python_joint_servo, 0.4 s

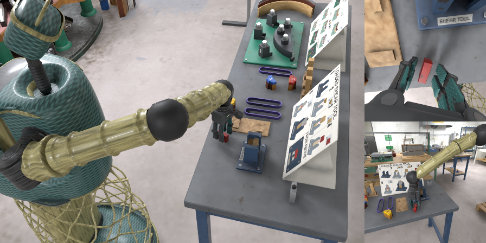R joints 115 -11 62 93 117 59 110, 567 323 42, 0 -1 -100, -35 -94 1, 46. Torso joints 622. Camera 878 -756 1230, -29 65 -70, 94 34 -8
arm.servo_j([2.009, -0.187, 1.078, 1.627, 2.047, 1.034, 1.919])
arm.gripper.move(0.046)
torso.move(0.622)

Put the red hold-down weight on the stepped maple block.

arm.servo_j([2.010, -0.191, 1.078, 1.625, 2.048, 1.037, 1.921])
arm.gripper.move(0.001)
